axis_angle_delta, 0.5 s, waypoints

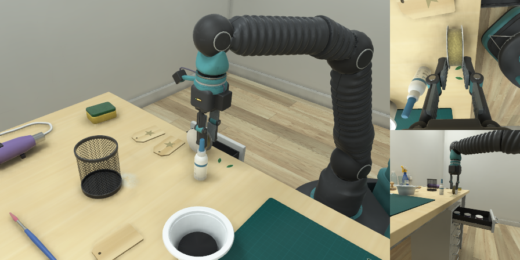R 561 191 276, 0 0 -100, -71 -70 0, 23. Camera 639 811 695, -7 -84 -54, -100 6 3

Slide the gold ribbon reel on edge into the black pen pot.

position: 0.0 0.0 1.4; rotation: 0.67 -0.74 -0.07 0.1; gripper: 0.9
